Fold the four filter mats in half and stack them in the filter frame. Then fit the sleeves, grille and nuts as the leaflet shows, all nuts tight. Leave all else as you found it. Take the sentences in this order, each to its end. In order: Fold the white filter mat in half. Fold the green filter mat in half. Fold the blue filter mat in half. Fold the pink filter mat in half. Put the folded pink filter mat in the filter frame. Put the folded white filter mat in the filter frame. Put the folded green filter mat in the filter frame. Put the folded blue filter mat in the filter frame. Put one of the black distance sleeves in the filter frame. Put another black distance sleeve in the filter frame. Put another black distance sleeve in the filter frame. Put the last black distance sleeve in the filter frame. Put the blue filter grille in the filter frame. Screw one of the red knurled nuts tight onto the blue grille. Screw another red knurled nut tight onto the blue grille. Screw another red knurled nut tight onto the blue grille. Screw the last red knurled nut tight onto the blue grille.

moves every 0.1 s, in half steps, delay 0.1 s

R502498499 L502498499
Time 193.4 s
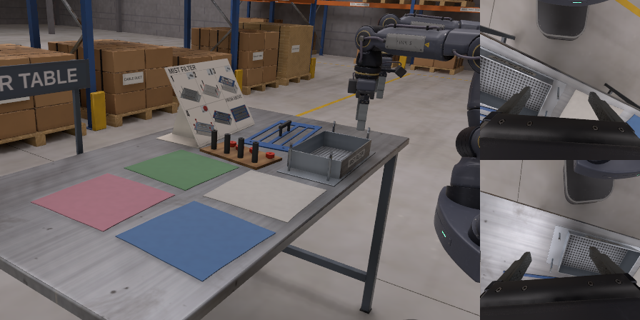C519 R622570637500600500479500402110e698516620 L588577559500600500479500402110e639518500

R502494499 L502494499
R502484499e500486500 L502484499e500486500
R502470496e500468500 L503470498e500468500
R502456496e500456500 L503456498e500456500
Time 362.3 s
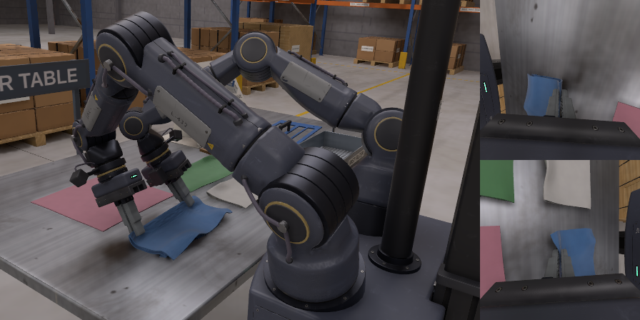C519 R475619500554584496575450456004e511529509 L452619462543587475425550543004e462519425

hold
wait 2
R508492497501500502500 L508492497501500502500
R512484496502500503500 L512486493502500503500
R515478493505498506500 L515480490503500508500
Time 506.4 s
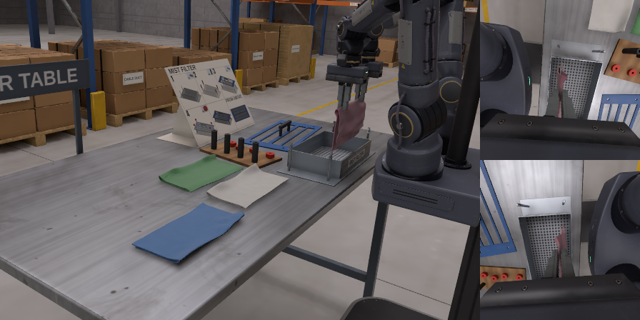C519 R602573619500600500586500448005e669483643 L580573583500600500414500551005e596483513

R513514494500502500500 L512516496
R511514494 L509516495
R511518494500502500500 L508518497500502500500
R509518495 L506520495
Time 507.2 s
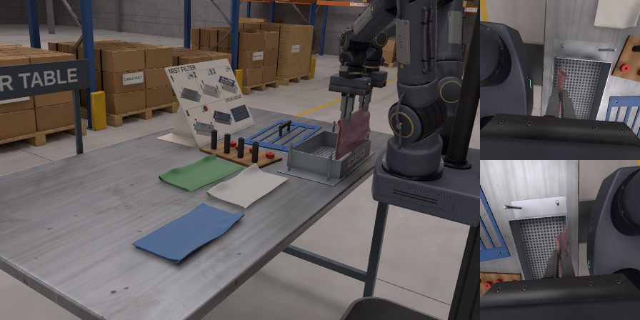C519 R606580618500600500585500447005e668483643 L583581582500600500416500553005e595483516

R504524499499500498500 L503524498498500497500
R503524498498500497500 L503524498
R503526498498500497500 L503526498499500496500
R503526498498500497500 L503526498499500496500
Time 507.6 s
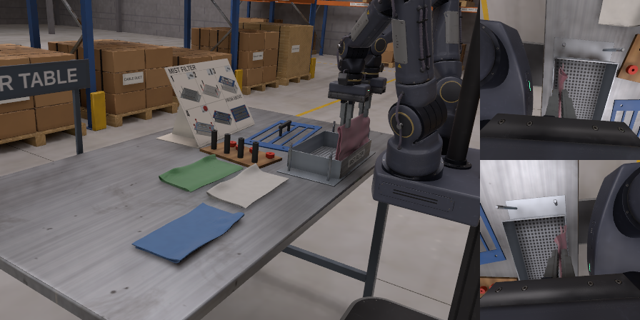C519 R606586618502600499585498447005e665483644 L583586582502600499416502554005e592483519

R504528499496500495500 L503526498496500495500
R503526500496500495500 L503526498496500495500
R502528499495500494500 L502528499495500494500
R500526500497500492500 L500526500495500494500
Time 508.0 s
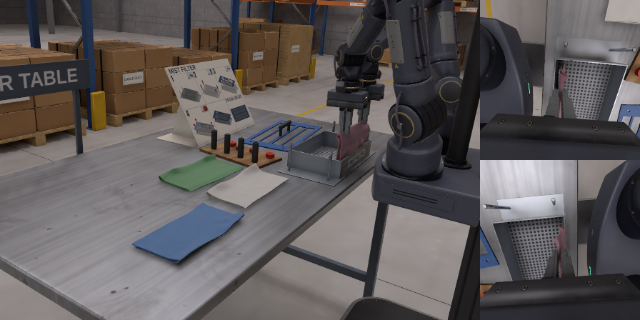C519 R606591618505600497584494447005e659484645 L584592582505600497416506553005e589483524

R497524502497500492500 L495522504497500492500
R492520506497500492500 L489518506497500492500
R486514508495500494500 L485514510495500494500
R483512511496500495500 L483512511496500495500
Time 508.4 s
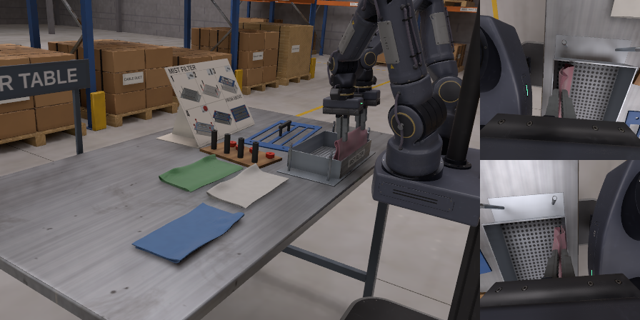C519 R605597618510599494584488447005e652486647 L582597582510599494416512553005e584485530

R481512512496500495500 L481512512496500495500
R481512512496500495500 L481512512498500494500
R481512512497500492500 L483512511498500494500
R483512511497500492500 L483512511496500495500
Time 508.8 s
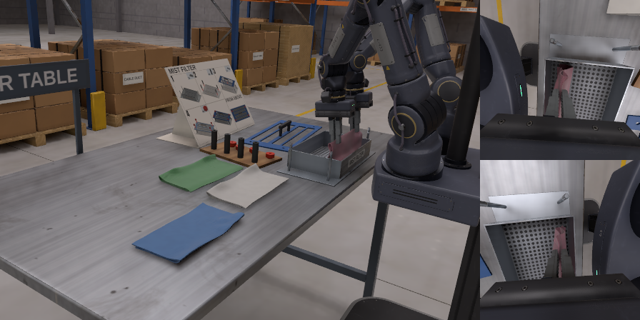C519 R601599621514599491584484447005e646489649 L578600585514599491417517553005e579487535

R485514510496500495500 L485512510496500495500
R485514510498500497500 L485514510496500495500
R486516508498500497500 L486516508498500497500
R486516508498500497500 L486516508498500497500
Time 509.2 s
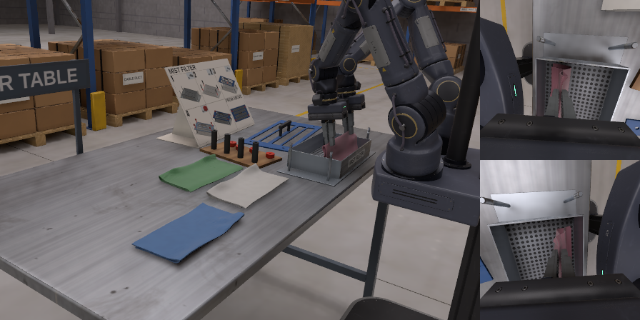C519 R597603623518598489583479448005e640492651 L575603587518598489417521552005e574490540

R487516510498500497500 L487516510498500497500
R487516510498500497500 L489516509498500497500
R488516507499500496500 L488516507498500497500
R489516506499500496500 L489514506499500496500
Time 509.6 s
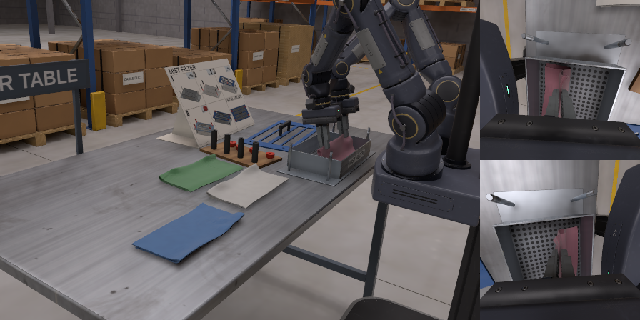C519 R594606625520597487582476448005e636495653 L572606590520597487418524552005e570493544

R489514506498500497500 L489514506499500496500
R491516507498500497500 L491516507498500497500
R491514507498500497500 L491516507498500497500
R491514507 L489514506
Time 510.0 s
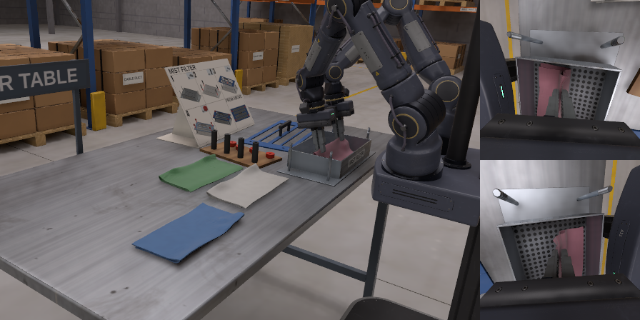C519 R592610627523596486581473449005e631498655 L569610591523596486419527552005e567496547

R489514506499500498500 L491514505499500498500
R491514505499500498500 L492514506499500498500
R492514506499500498500 L492512506499500498500
R494512505499500498500 L491512505499500498500
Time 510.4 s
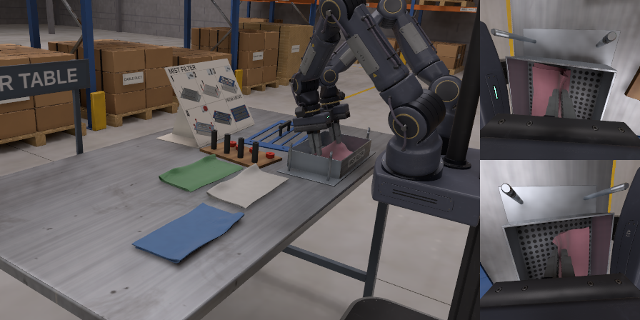C519 R589613628524596485581471449005e628501656 L567613592524596485419529551005e564499550

R494512505 L494512502
R492510503499500498500 L495512504499500498500
R495510504 L494510505
R497510502 L495510504
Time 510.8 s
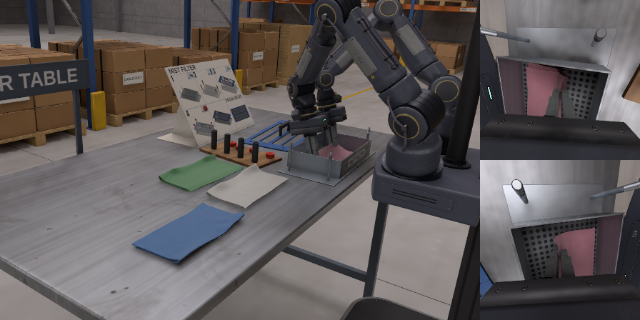C519 R587616630525595484581470449005e625504657 L565616594525595484419530551005e562501552

R495510504 L497508502
R494508502 L497508502
hold
L499502498
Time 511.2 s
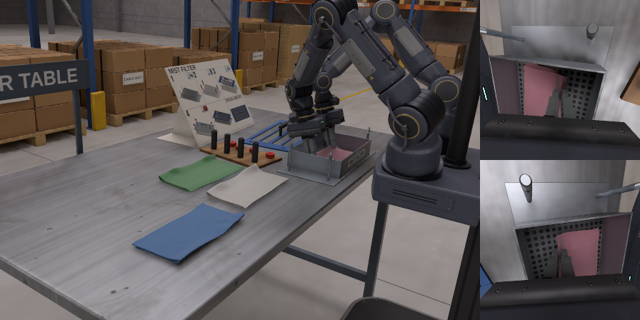C519 R586618630526595484581470449005e623506657 L564618595526595484420530551005e561503554

R503500500
hold
hold
R502498499
R502498499500500497510 L503500500499500498510
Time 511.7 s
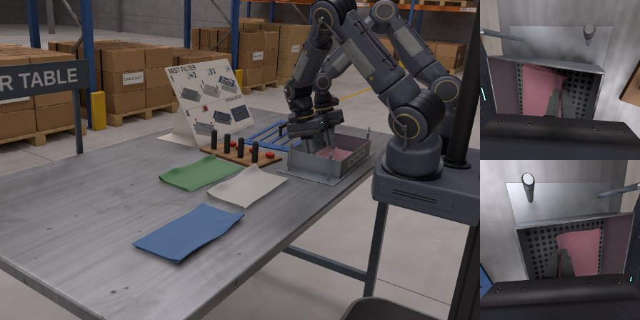C519 R586618631526595484581470449005e623506657 L563618595526595484420530551005e560503554

R503498500500502497509 L504500502499500498509
R504498502500502500515 L502500503500500500515
R504498502502500503500 L501498502502500503500
R501498502504500505519 L501498502505500506511
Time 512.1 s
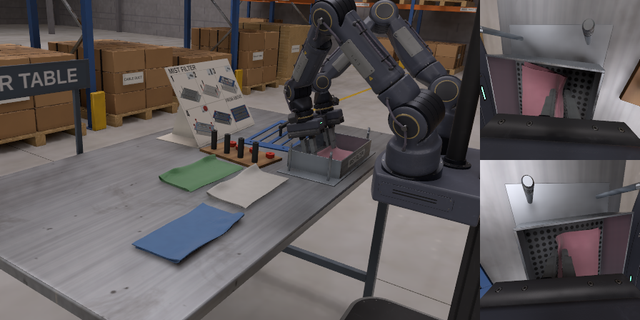C519 R586618631526595484580469449014e623506657 L563618595526595484420531551015e560503554

R499498498505500509500 L500498500505500509500
R497500500506500511500 L498500501506500511500
R497500502507500512500 L498500501507500512500
R495500504508500514500 L495500504508500514500
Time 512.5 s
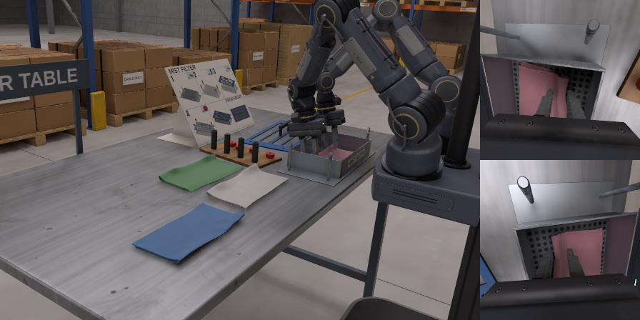C519 R586618631520597487582476448026e624504656 L563618595520597487418523552026e562501554

R495500504510500515500 L494500505510500515500
R494500505511500517500 L492500506511500517500
R492498506511500517500 L492498503511500517500
R491498505512500519500 L491498505512500519500
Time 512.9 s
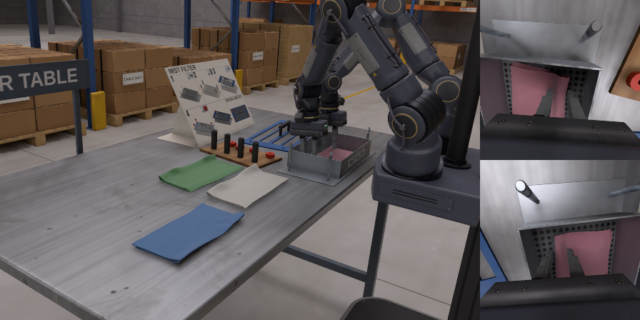C519 R584618632509599494584489446026e627501653 L561618597509599494416511553026e565498553

R489500506515500522500 L489500506515500522500
R491500505513500520500 L492500506513500520500
R494498505510500515500 L494498505511500517500
R495494504506500511500 L497494502506500511500
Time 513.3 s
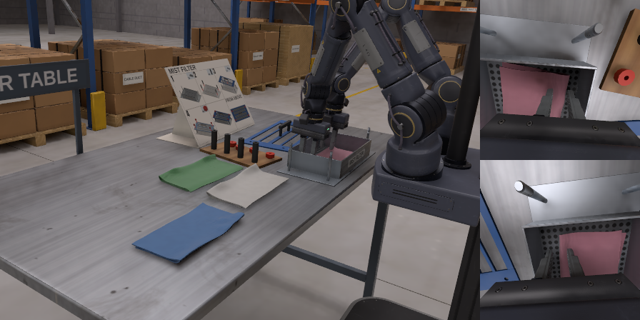C519 R582618633495600503584506446026e628497648 L559619598495600503416494553026e571495553

R498488501 L498488501
R502482499499500498500 L500482497499500498500
R503478498498500494500 L502478499496500495500
R503472498497500492503 L503472498495500494503
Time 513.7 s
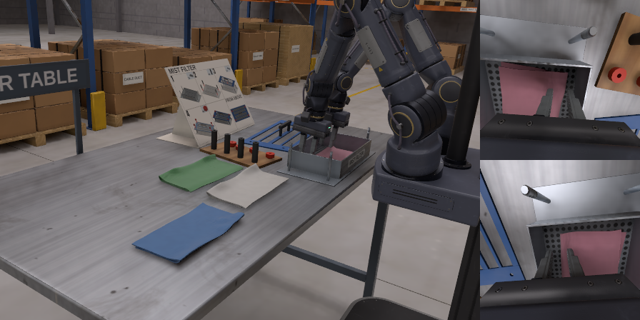C519 R582616634493600504584508446026e630495646 L559616598493600505416491553026e573493553

R505468496494500492500 L506468498495500491500
R508464497494500492504 L508464497495500491504
R508462497497500492500 L506462495494500492500
R509460495498500494507 L508460494496500495503
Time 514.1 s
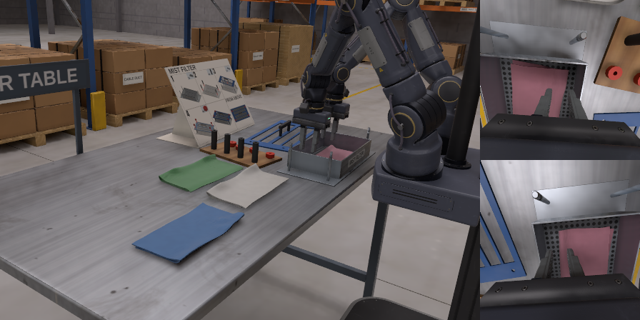C519 R582609633499600501584502446030e634494649 L560609598499600501415498553030e573492548

R511462491 L512462493
R515462490 L517462489
R522460485 L523460487
R529458482500500500505 L529458482500500500505
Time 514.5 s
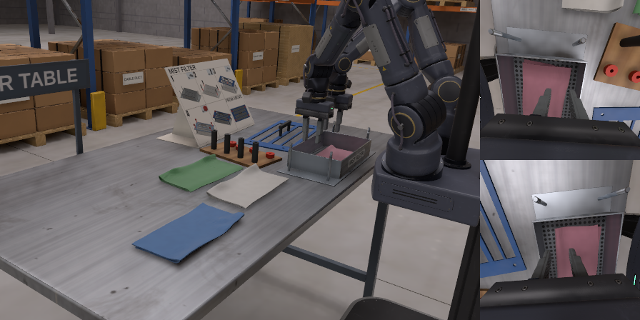C519 R585601632501600500584500446033e640491649 L562601596500600500415500553033e576489542

R532458480 L532458480
R526468482 L526468482
R514484489 L515484490
hold
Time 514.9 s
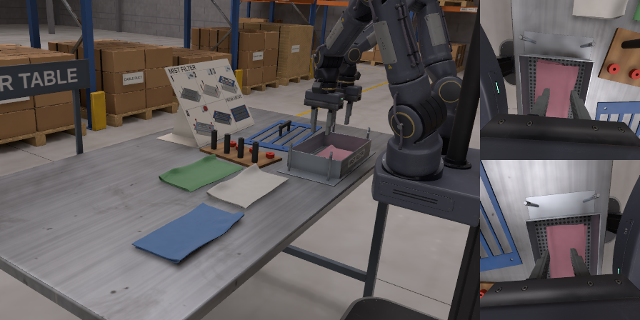C519 R590594628500600500584500446038e648487647 L568594592500600500415500553038e582485534

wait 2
L502498499
hold
L501498502
hold
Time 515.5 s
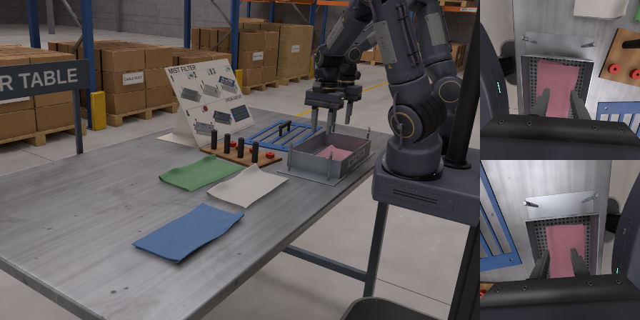C519 R590594628501600500584499446038e649487647 L568594592500600500415500553038e582485534

hold
hold
B500502500
B500509500
B500519500
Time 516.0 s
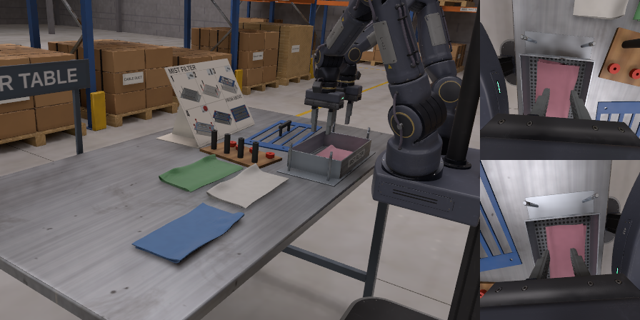C519 R590594628501600500584499446038e649487647 L568594593500600500415500553038e582485534

B500531500
B500541500
B500549500
B500556500
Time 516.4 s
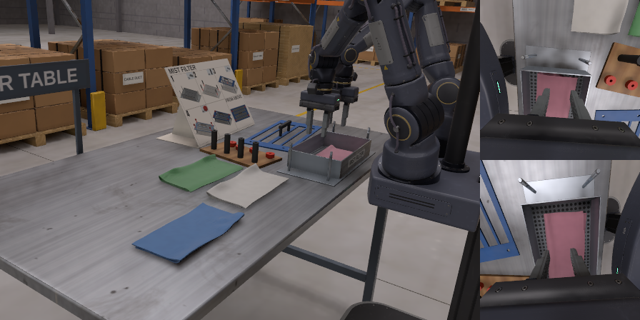C519 R584594619501600500584499446038e642487637 L561594583500600500415500553038e576485524

B499562500
B499567500
B500569500
B500571499
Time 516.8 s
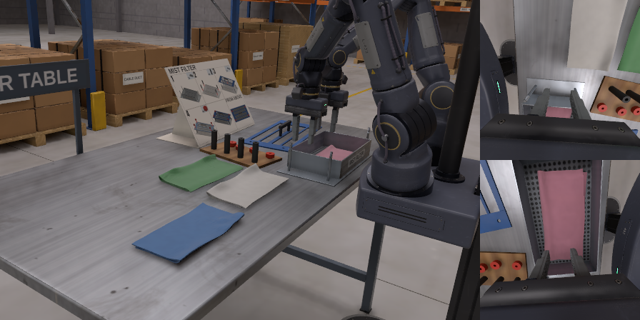C519 R571594597501600500584499446038e629487616 L548594562500600500415500553038e562485503

B500571499
B499568500
B500564500
B500558500
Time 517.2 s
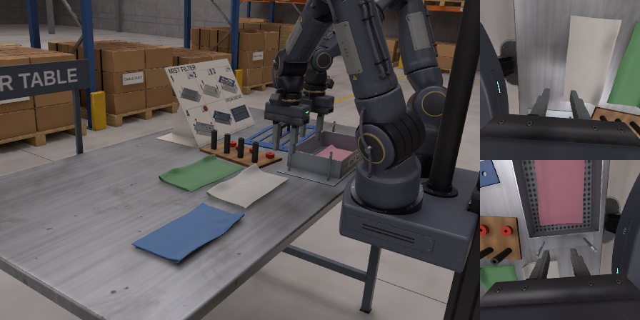C519 R555594572501600500584499446038e613487591 L532594537500600500415500553038e546485478

B500552500
B499544500
B500533500
B500523500
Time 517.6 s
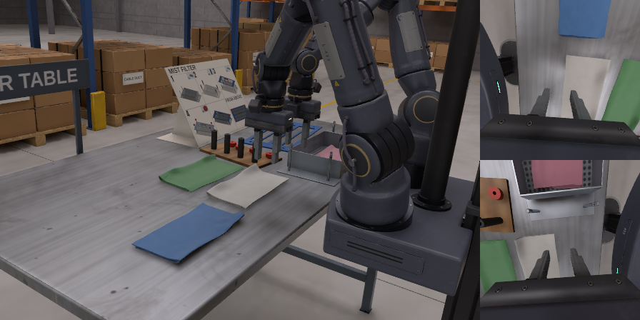C519 R543594553501600500584499446038e601487572 L520594518500600500415500553038e535485460

B500513500
hold
hold
hold
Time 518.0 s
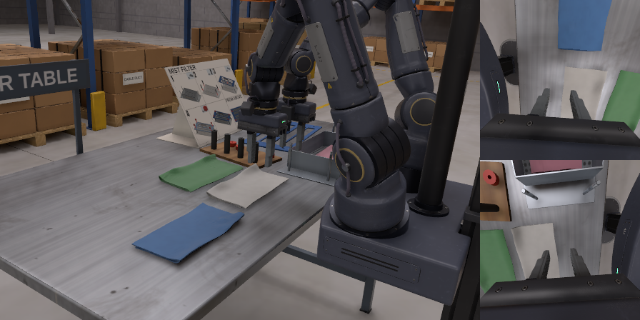C519 R539594548501600500584499446038e598487567 L517594513500600500416500553038e531485454

hold
hold
R491504507 L489504506
R478510515499500498500 L478510515499500498500
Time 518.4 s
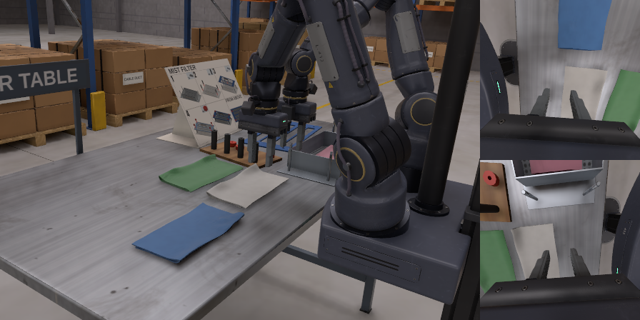C519 R539594548501600500584499446038e598487567 L517594513500600500415500553038e531485454

R467516523 L469516522
R461518525499498498500 L463518524498498497500
R458518528499498498500 L458518528
R454520532498498497500 L454520529500500497500
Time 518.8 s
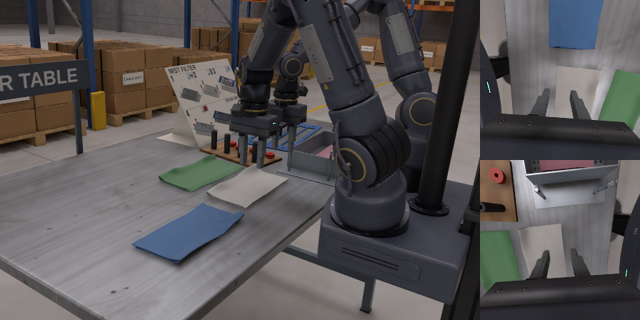C519 R533597553502600499584498446038e592490569 L511597517502600499415502553038e526488460

R452522533 L452522530500500497500
R452522533498500497500 L452522530498498497500
R454520529 L455520528
R458518528499498498500 L460518527499500498500
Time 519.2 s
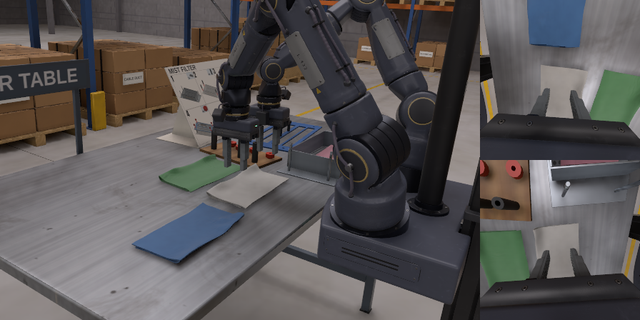C519 R523601560504600497585495447038e582496572 L501602524504600497415505553038e519494468

R465514523499498498500 L466514522499500498500
R474512518 L474512518
R487506510 L485506510
R497502502 L496502501500500500500
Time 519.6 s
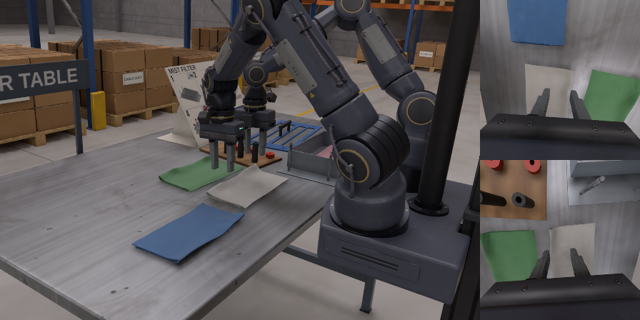C519 R515605565506600496585493448038e576501575 L493605529506600496415507552038e514499473

hold
hold
R495508504499500498500 L497508502500500497500
R489520506498500494500 L492520506498500494500
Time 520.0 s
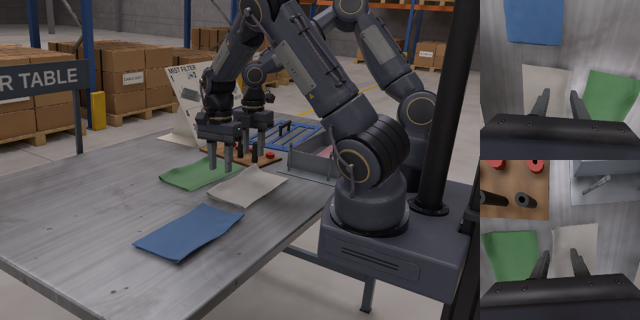C519 R515605565506600496585493448038e575502575 L492605529506600496415507552038e514499474

R486532508497500492500 L487534510497500492500
R488538507498500494500 L489538509496500495500
R494542505498500497500 L492542503
R498542501 L497540500
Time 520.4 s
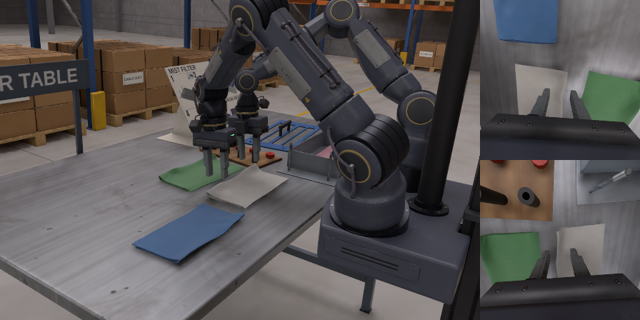C519 R512611567510599494585488448038e570507576 L490612531510599494415512552038e509505478

R502538499 L500536500
R502528499 L503528500
R502516499 L503518500
R502504499
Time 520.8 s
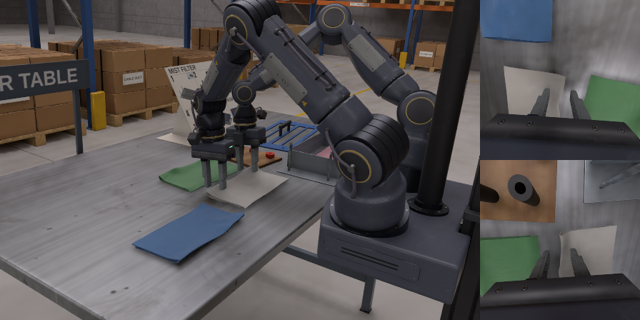C519 R511620567511599494585487448038e566512577 L489619531510599494415512552038e507509481

hold
hold
R502502499501500502500 L502502499
R503506498501500502496 L502506499500500500496
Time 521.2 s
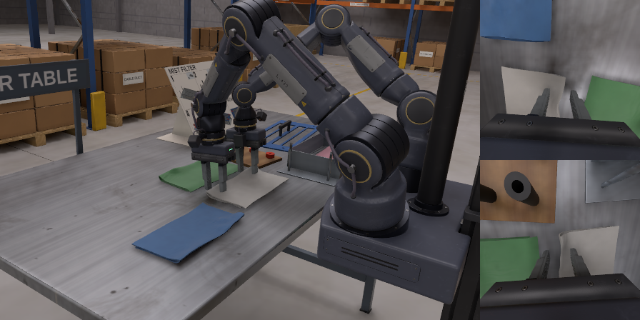C519 R511620567511599494585488448038e566512577 L489620531510599494415512552038e507509481

R505508496 L502508496
R505508496 L505506496
hold
R502502499499500498496 L503500498499500498496
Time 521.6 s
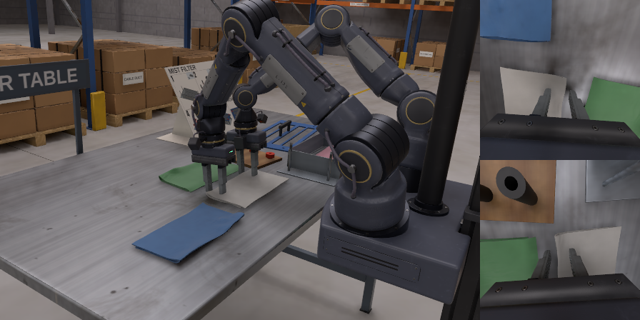C519 R512622567510599494585488448034e565512577 L490622530510599494415512552034e506510481

R503500498
R503500498498500501497 L503500498500500500497
R505500496501500504500 L503500498502500503500
R506500498505500506497 L505498496505500506496
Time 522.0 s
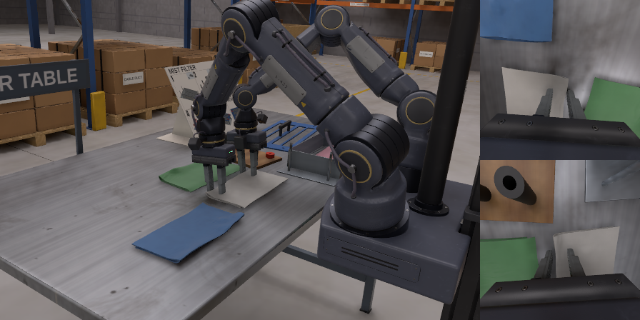C519 R512622566510599493585488448027e565513577 L490622530511599493415513552027e506510481

R506498498507500509500 L505498496506500511500
R504498499508500514495 L505498496508500514497
R506498498509502518500 L506498498511500517500
R505496496510500520497 L506498498512500519497
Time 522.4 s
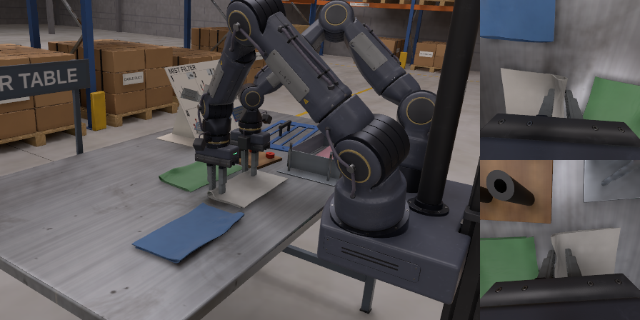C519 R513621566502600498585497448019e567509576 L491621530503600499415503552020e509507480

R505496496512500519500 L506496498512500519500
R503498498511500517497 L503496498511500517497
R506498498508500514500 L505498496508500514500
R506498498505500509497 L505498496505500509496
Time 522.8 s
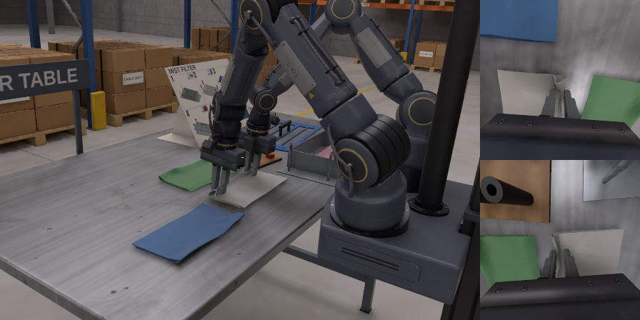C519 R513621566490599506585512448014e570504571 L491621529491599507415489552014e514502480

R505500496502500503500
R503502498500500497497 L503500498499500498497
R503502498497500492500 L503502498495500494500
R506502498494500489497 L503502498493500491497
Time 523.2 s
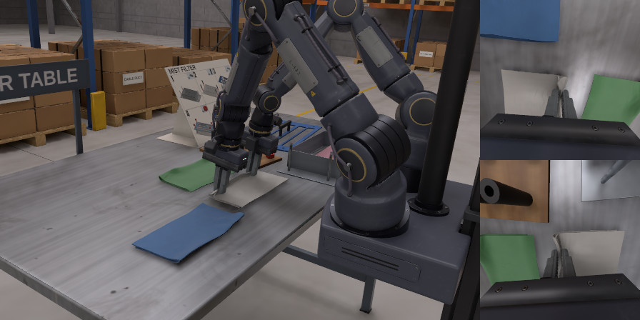C519 R514621565488599507584514448007e570502569 L492621529489599507415487552007e516500480

R506502498493500488500 L505502496493500488500
R506502498493500488500 L505502496493500488500
R505502496493500491500 L506502498494500489500
R505500496493500491500 L506502498495500491500
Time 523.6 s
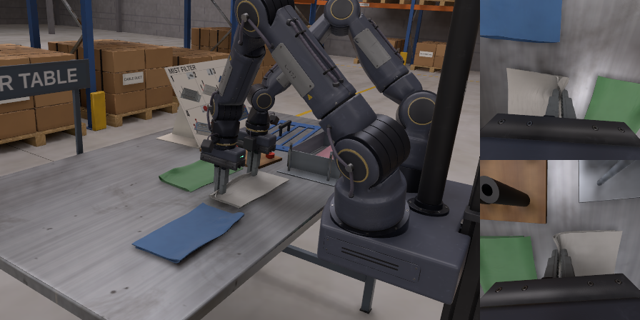C519 R515621565496600502585504448005e570505572 L492621529497600502415496552005e513503479

hold
L502500499
L502500499
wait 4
R503490500 L503490498497502500500
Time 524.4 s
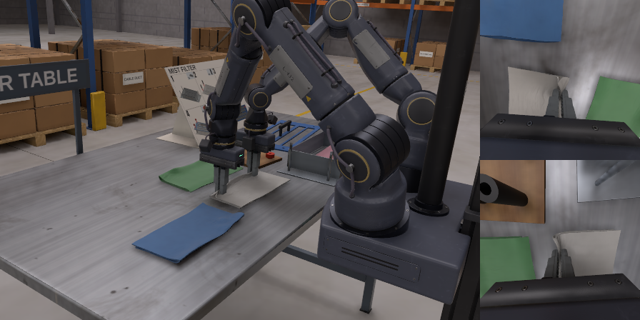C519 R515621565500600500585500448005e569506574 L493621529500600501415500552005e511504479

R504480499 L505480496
R508472497 L505470496
R509468495502500499500 L506468495
R509464495 L511466494
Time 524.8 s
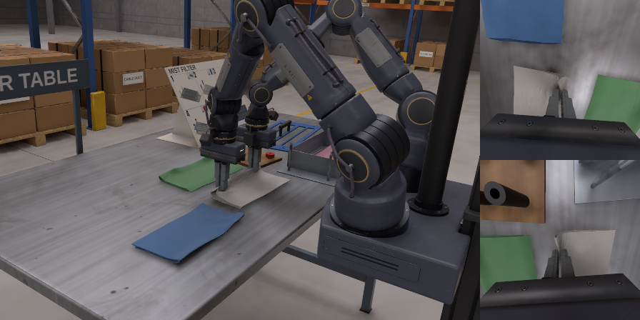C519 R516617564500600500585500448005e571504574 L493617528500600499415501553005e512502478

R512464493 L512464493
R515460490 L515460490
R519458488 L519458488
R522458485 L521458488
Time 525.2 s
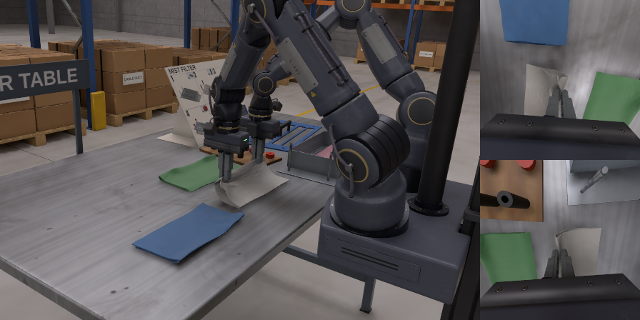C519 R518609563500600501585500448005e576500573 L496609527500600500415500553005e515498473

R522458485 L523458487
R524456486 L524456486
R526456485 L526454485
R528456483 L528456483
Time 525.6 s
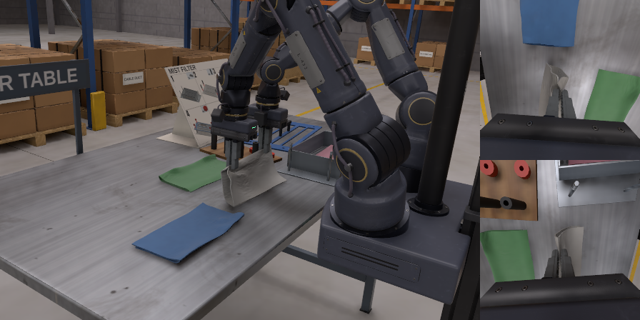C519 R523600560500600501585500448005e583495571 L500600524500600500415500553005e520493467

R529454482 L529454482
R531454481 L529456482
R531456481 L531456481
R531456481 L531454481
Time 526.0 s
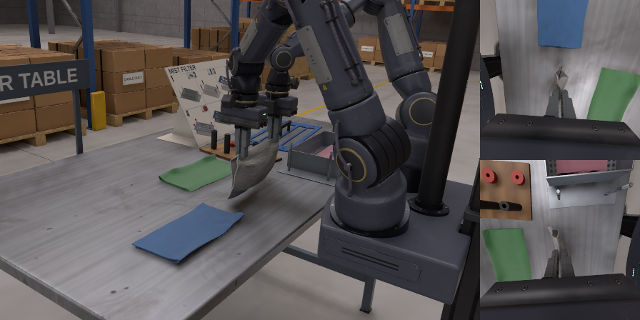C519 R528591556500600501585500447005e592490569 L506591520500600500415500553005e526488460

R532456480 L532454480
R531456481 L531458481
R531458481 L531458481
R531462481 L531462481
